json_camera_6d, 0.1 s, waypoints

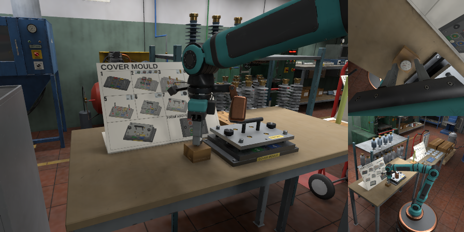R 70 63 642, -1 95 30, 24 -29 93, 43. Base. Camera 315, 1 -95 -30
{"arm": {"position": [0.070, 0.063, 0.642], "rotation": [-0.970, -0.086, 0.226, 0.241, -0.287, 0.927], "gripper": 0.043}, "base": [0.000, 0.000, 0.000]}

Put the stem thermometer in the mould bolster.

{"arm": {"position": [0.070, 0.065, 0.642], "rotation": [-0.974, -0.079, 0.212, 0.226, -0.289, 0.930], "gripper": 0.044}, "base": [0.000, 0.000, 0.001]}
